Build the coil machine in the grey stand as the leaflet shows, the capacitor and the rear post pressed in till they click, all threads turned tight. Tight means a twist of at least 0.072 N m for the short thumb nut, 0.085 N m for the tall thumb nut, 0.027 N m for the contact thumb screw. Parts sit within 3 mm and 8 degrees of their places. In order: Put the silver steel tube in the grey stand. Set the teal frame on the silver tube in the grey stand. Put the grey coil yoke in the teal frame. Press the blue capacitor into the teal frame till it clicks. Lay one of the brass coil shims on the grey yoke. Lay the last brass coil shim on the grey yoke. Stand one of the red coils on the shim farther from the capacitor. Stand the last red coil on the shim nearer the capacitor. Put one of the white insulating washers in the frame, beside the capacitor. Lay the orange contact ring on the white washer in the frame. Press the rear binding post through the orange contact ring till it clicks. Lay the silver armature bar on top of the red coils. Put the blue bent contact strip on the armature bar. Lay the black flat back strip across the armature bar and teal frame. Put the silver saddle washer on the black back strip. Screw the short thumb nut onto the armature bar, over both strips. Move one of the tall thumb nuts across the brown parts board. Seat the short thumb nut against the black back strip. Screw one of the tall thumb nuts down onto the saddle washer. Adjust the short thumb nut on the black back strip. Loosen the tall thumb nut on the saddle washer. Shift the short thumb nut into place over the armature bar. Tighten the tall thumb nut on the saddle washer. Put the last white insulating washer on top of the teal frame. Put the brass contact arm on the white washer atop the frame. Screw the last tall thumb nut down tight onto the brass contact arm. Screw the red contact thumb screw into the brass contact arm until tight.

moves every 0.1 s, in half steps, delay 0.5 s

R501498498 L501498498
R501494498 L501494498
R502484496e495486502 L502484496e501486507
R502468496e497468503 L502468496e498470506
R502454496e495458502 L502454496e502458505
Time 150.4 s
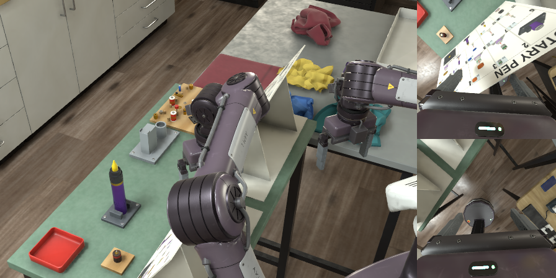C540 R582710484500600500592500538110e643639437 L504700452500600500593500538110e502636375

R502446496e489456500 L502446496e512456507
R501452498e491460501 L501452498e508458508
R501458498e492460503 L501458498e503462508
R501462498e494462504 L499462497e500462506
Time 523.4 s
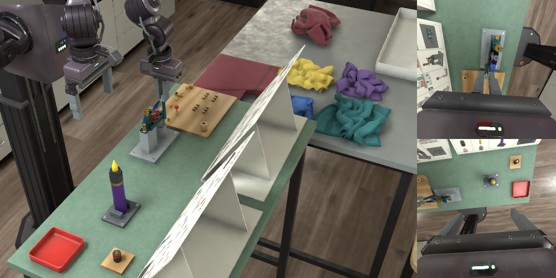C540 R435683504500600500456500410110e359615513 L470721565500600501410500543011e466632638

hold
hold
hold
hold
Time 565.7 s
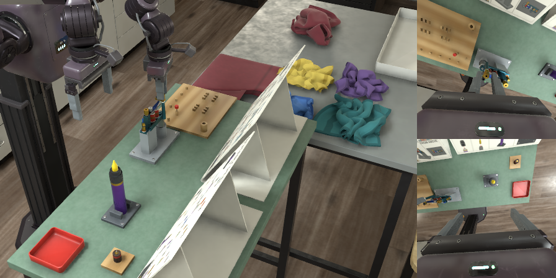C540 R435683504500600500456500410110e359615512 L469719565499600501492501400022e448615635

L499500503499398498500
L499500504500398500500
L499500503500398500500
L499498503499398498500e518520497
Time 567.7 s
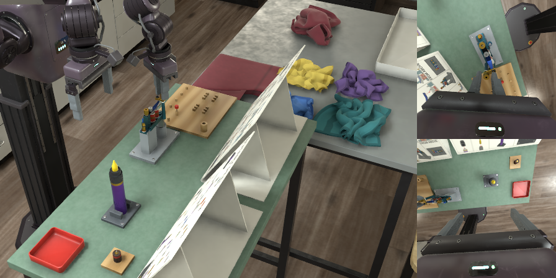C540 R435683504500600500456500410110e359615512 L469719565500600500435500576022e466631639

L499500504500398500500e504508499
L499498503500406500500e501504497
L499498503499442498500
L499498503499480498500
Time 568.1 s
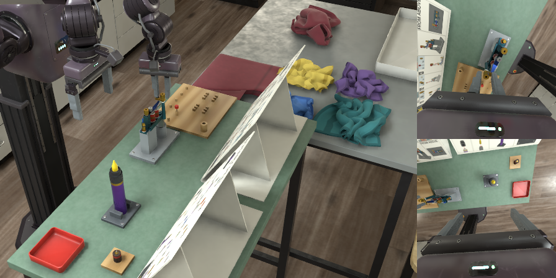C540 R435683504500600500456500410110e359615512 L469719565500600501400500507022e466631638

hold
hold
hold
hold
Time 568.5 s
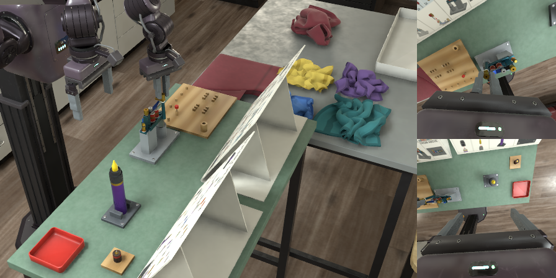C540 R435683504500600500456500410110e359615512 L469719565499600501423500437013e466631638

L497498503500544500500e491488497
L497498503500588500500
L499498503500600500500e480478496
L499498503501602502500
L499498504501602502500
L499498504500602500500e477476495
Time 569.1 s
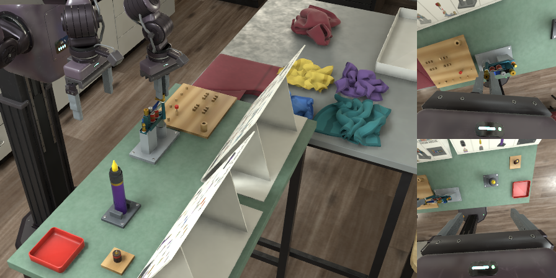C540 R435683504500600500456500410110e359615512 L469719565500600501429500430012e467632638

L499498503498602501500
L499498503500602500500e475478493
L499498503500602500500
L499498503500602500500e472480492
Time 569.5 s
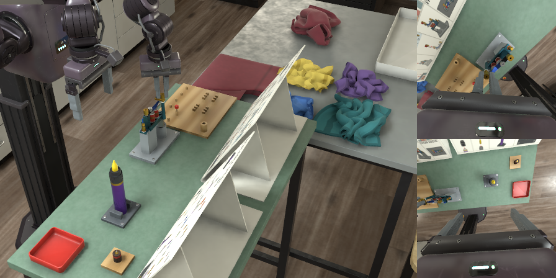C540 R435683504500600500456500410110e359615512 L469719565500600501400500495012e463627638

L499498503500602500500
L499498504500602500500
L499498504500602500500
L497498505501600502500e490494495
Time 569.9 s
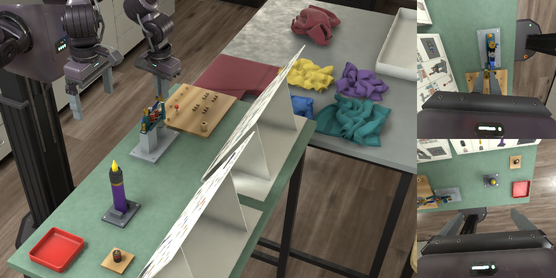C540 R435683504500600500456500410110e359615512 L469719565500600500426500567012e457622637

L497498503501602502500e499502496
L499498503500602500500e504504499
L499498503500602500500e506504498
L499498503500602500500e503502497
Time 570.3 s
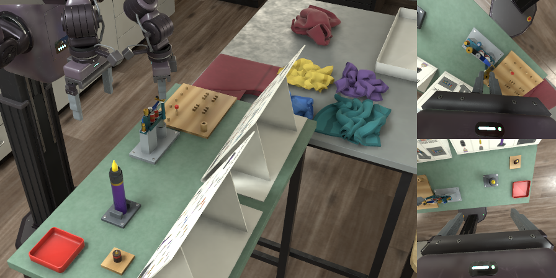C540 R435683504500600500456500410110e359615512 L469719565501600500495500600012e452617636

L499498503499602503500e501502497
L499498503501602502500e504504499
L499498503500602500500
L499498503500602500500e497500497
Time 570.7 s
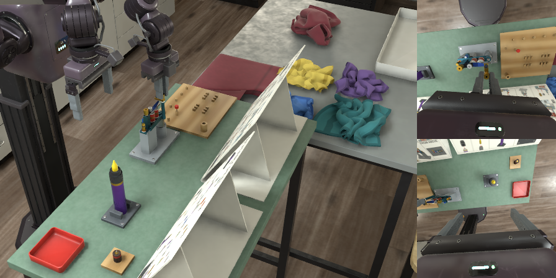C540 R435683504500600500456500410110e359615512 L469719565500600500567500574012e450616636

L497498505500602500500e506504498
L499498504501602502500e506504498
L499498503501602502500e501502496
L499498503501602502500e501502496
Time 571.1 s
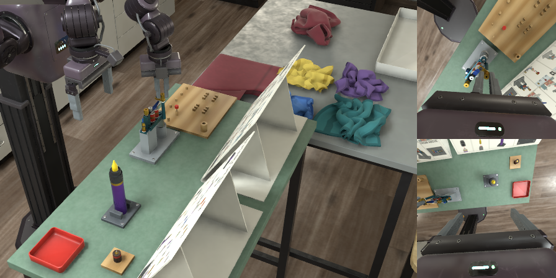C540 R435683504500600500456500410110e359615512 L469719565500600500600500505012e450616636

L499496503500602500500e503504497
L499496503500602500510
L497498505501602502500
L497498505501594502500
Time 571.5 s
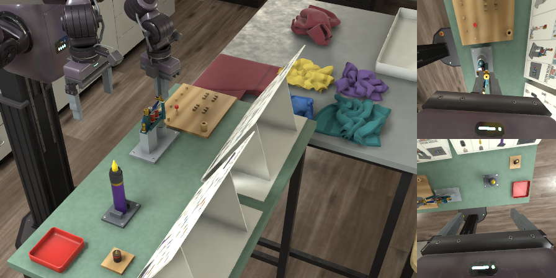C540 R435683504500600500456500410110e359615512 L469719565500600500574500433012e450616636

L499498503500558500500
L499498503500520500500
hold
L501498504
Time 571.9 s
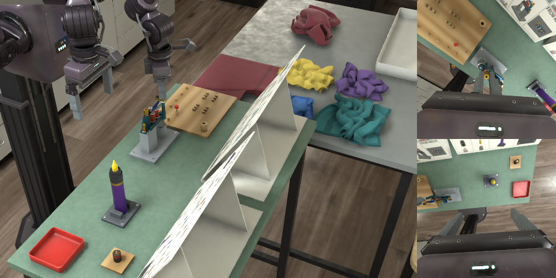C540 R435683504500600500456500410110e359615512 L469719565500600500505500400012e449616636

hold
hold
hold
L497498503499454498500
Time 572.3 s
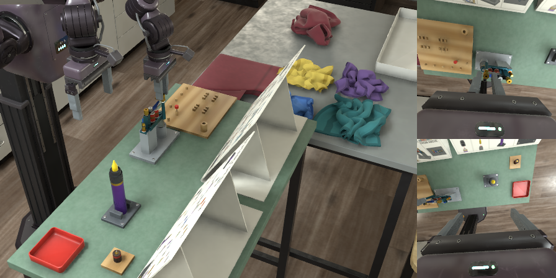C540 R435683504500600500456500410110e359615512 L469719565500600500460500408022e445614634

L499500503499408498500
L499500503500392500500
L499498503500392500500
L499498504499392498500
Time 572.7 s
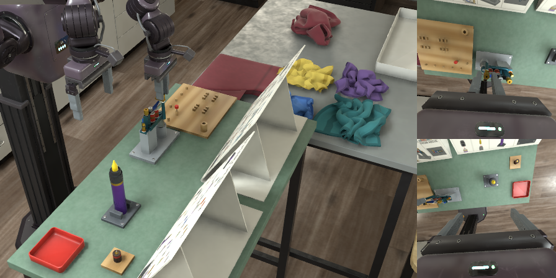C540 R435683504500600500456500410110e360615512 L469719565499600501460500408022e445614634

L499500504499390498500
L499500503500390500500
L499498503498392501500
L499498503499392498500
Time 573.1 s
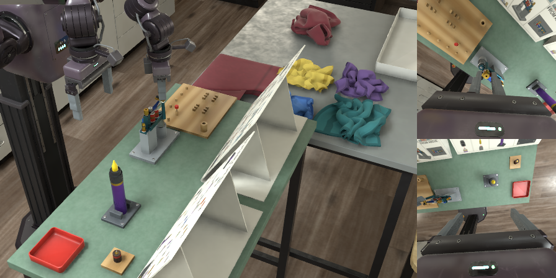C540 R435683504500600500456500410110e359615512 L469719565500600500515500401022e450616636

L497500503500392500500
L497500503500392500500
L499498503499392498500e518522498
L499498503499392498500
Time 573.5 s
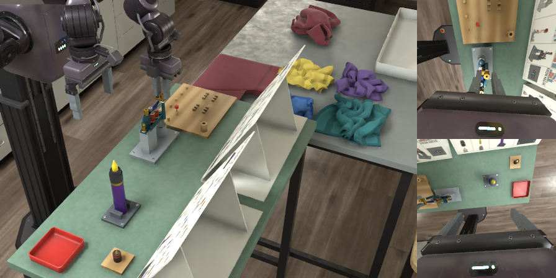C540 R435683504500600500456500410110e359615512 L469719565499600500589501454022e457621638

L499498503500392500500
L499498504500392500500e505510494
L499498504500390500500
L497498503500390500500e498500494
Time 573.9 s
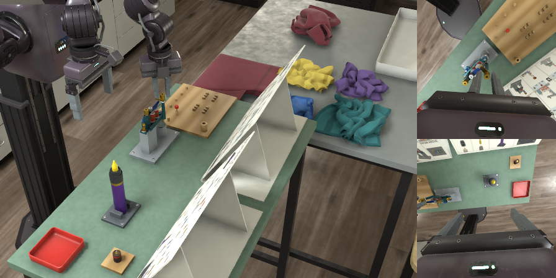C540 R435683504500600500456500410110e359615512 L469719565500600500594500535022e463627639

L499500503500392500500e496496493
L499498503499392498500e498498492
L499500503499390498500e498500494
L499500504500390500500e498502494
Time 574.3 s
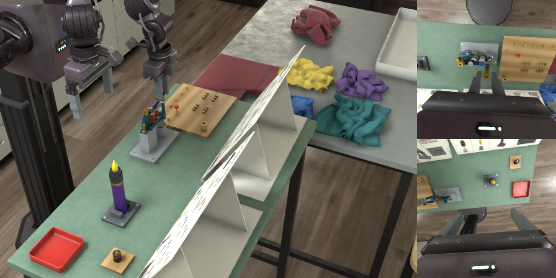C540 R435683504500600500456500410110e359615512 L469719565500600500546500589022e466631639

L499498504500392500486e496500495
L499498503500392500500e503504495
L499498503500398500500e501500496
L499498504500438500500
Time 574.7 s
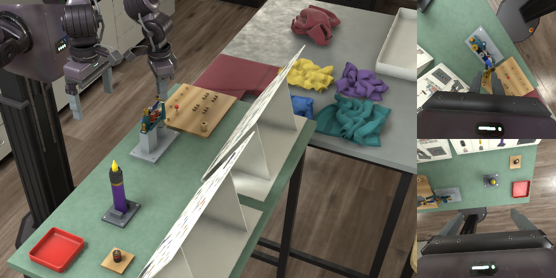C540 R435683504500600500456500410110e359615512 L469719565500600500465500594022e466631639

L497500505500480500500
hold
L499500503500500500500
hold
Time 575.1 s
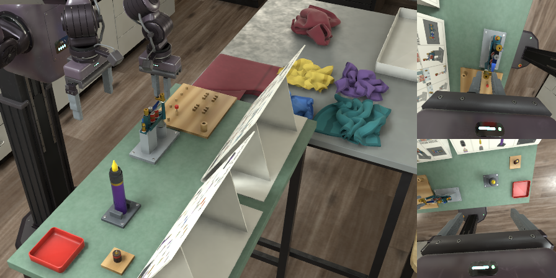C540 R435683504500600500456500410110e359615512 L469719565500600500404500528015e466631639

hold
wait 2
L499498503500544500500e489488497
L499498504500588500500
L497498505500600500500
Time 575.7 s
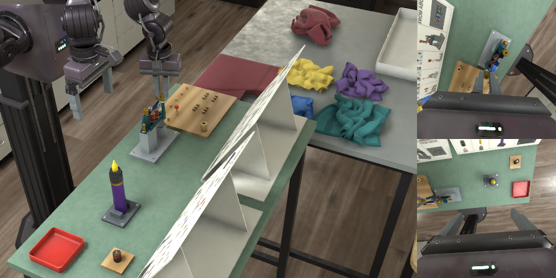C540 R435683504500600500456500410110e359615512 L469719565500600501400500510012e466631638

L497498503500600500500e478476496
L499498503498602501500
L499498503498602501500
L499498503500602500500e474478491
L499498503500602500500
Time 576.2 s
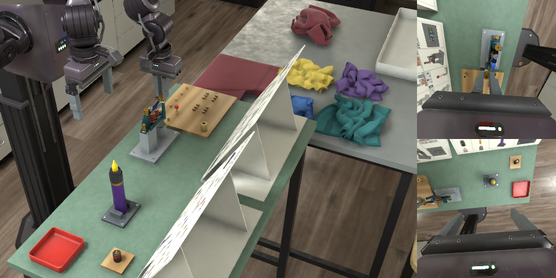C540 R435683504500600500456500410110e359615512 L469719565500600501409500542012e464628638

L499498504500602500500
L499498503500602500500e472480490
L499498503500602500500
L499498504500602500500
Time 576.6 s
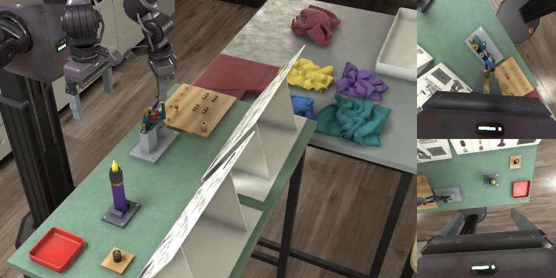C540 R435683504500600500456500410110e359615512 L469719565500600500474500597012e460623638

L499498504500602500500e487494493
L499498503500602500500e499502498
L499498503500602500500e503506497
L499498503501602502500e503504497
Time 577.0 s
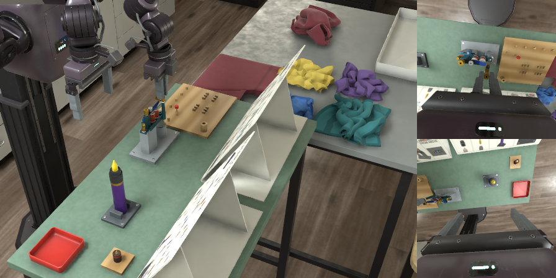C540 R435683504500600500456500410110e359615512 L469719565500600500541500591012e453618637

L499498503501602502500e501502496
L499498503500602500500e503502497
L497498503498602501500e503504497
L497500503501602502500e501502497
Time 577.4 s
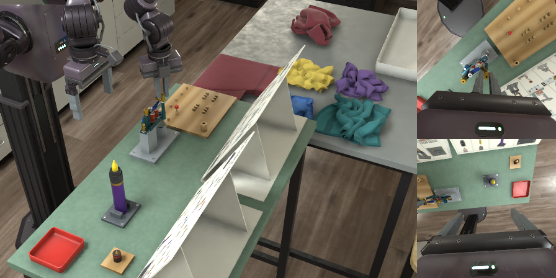C540 R435683504500600500456500410110e359615512 L469719565500600500597500526012e450616636

L497500505501604502500e500504494
L499500504501604502504e500502494
L499498503500602500500e493498492
L499498503500596500500
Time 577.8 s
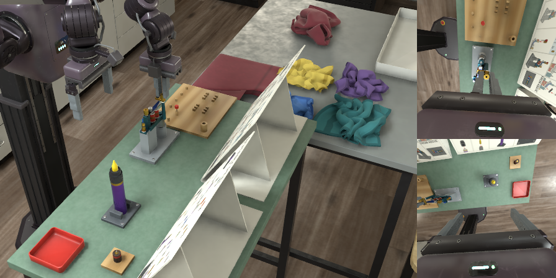C540 R435683504500600500456500410110e359615512 L469719565500600500587500450012e450616636

L497498505500560500500
hold
hold
hold
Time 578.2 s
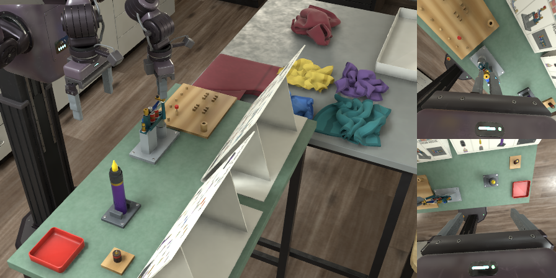C540 R435683504500600500456500410110e359615512 L469719565499600500526500403012e450616636

hold
hold
L499498503500500500510
L499498503500500500509
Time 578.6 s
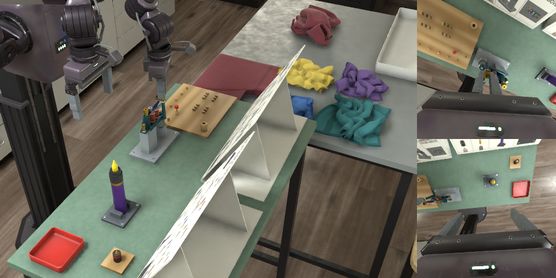C540 R435683504500600500456500410110e359615512 L469719565500600500490500400013e447614636

hold
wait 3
L500490506
L501474510
L505470522500480500500
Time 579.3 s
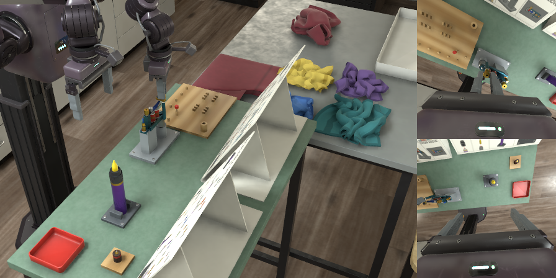C540 R435683504500600500456500410110e359615512 L469719565499600500490500400023e447614635

L506478540500442500500e524502536
L509490548500416500500e544516547
L511500547500410500500
L509506541500408500500
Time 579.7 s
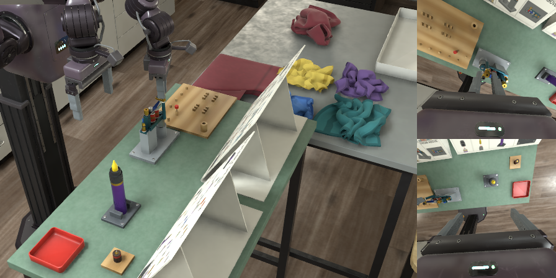C540 R435683504500600500456500410110e359615512 L469717566499600500490500400022e447614636

L507506536500408500500
L504508534502408499500
L504512532502406499500
L505514530499406498500
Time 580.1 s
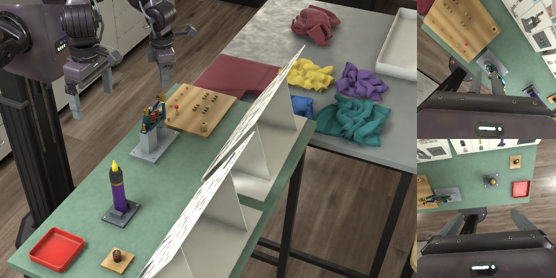C540 R434683504500600500456500410110e359615512 L471713572500600500528500404022e451614644

L507514527499406498500
L505516528500408500500e522520516
L504518526500408500500e520520517
L503518522500408500500e521526514
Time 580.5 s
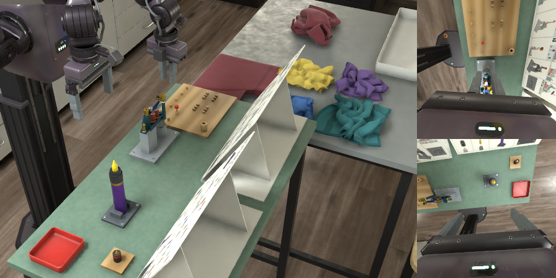C540 R435683504500600500456500410110e359615512 L473715581499600500588501453022e458618652

L503518522499406498500e521528514
L505520522499406498500e521528512
L502522520500408500500e520528510
L502524518500408500500e519528509
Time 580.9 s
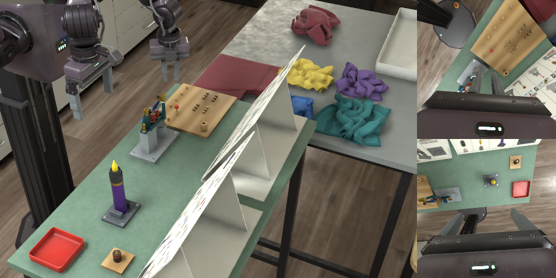C540 R435683504500600500456500410110e359615512 L474719586500600500599500515022e464623658

L503526516500406500500e519530507
L503528516500406500500e514522504
L500530515500408500500e513520502
L500532513499408498500e515526502
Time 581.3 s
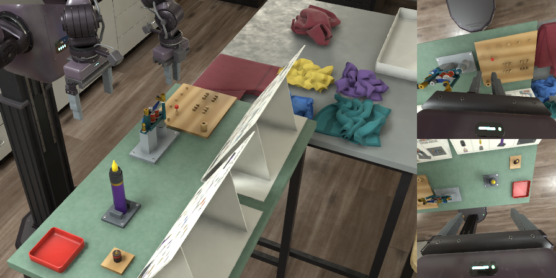C540 R435683504500600500456500410110e359615512 L475724591500600500558500582022e469629662

L500534513499406498500e517532501
L501538510500406500500e518536498
L500544508500408500500e518538497
L500546506500426500500
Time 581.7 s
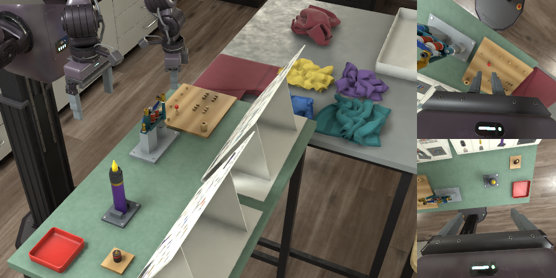C540 R435683504500600500456500410110e359615512 L476730594500600500490500599022e472635665

L499542504500456500500
L497530505500480500500
L497512503
hold
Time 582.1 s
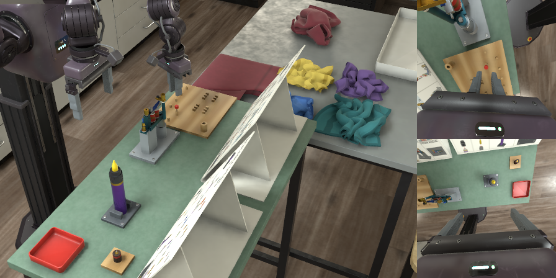C540 R435683504500600500456500410110e359615512 L477737596500600500433500574022e476641666

hold
hold
hold
L500500500
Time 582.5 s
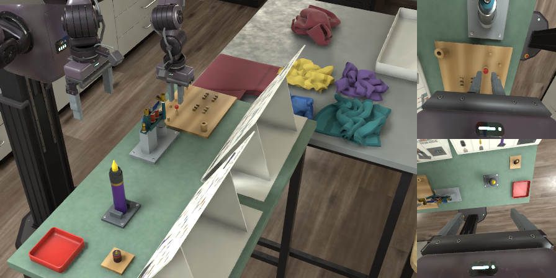C540 R435683504500600500456500410110e359615512 L477747597500600500410500543022e479648665

hold
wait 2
L498510501
L498520501
L498520501
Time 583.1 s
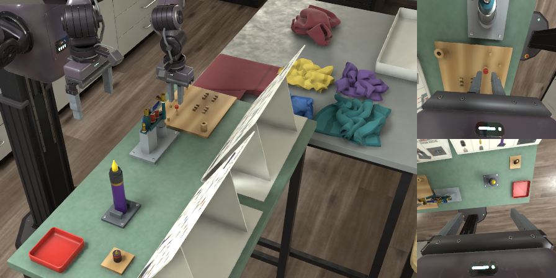C540 R435683504500600500456500410110e359615512 L477747597500600500410500543022e479648665

L499516503
L499508503499498498500
hold
L498498501
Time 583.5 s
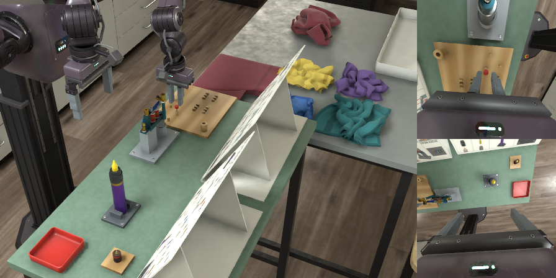C540 R435683504500600500456500410110e359615512 L477748597500600500410500544022e479648664

L498498501500500500487
hold
hold
hold
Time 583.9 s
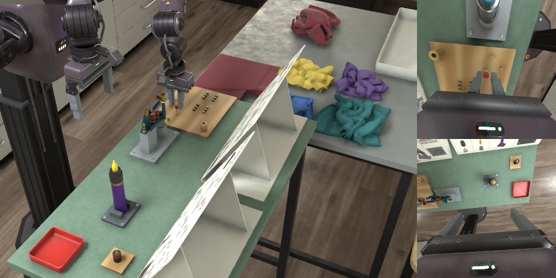C540 R435683504500600500456500410110e359615512 L477751597501600500410500543022e480650664

hold
hold
L499498503500500500497
L499498503500500500497
